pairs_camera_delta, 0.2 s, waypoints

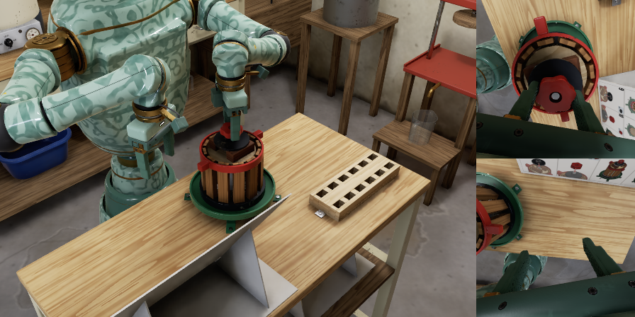R -174 6 1081, 1 79 62, -46 55 -70, 80. L -16 -73 1217, 0 79 61, 28 59 -76, 51. Base. Camera 921, -1 -79 -61

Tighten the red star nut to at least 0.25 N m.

R: position x=+1 y=-1 z=+1 rotation rx=-0.3 ry=-0.3 rz=-0.2 | L: position x=-1 y=-1 z=+1 rotation rx=-0.1 ry=-19.2 rz=-14.9 grip=+15 | base forward=+0 left=+0 turn_left=+0.0
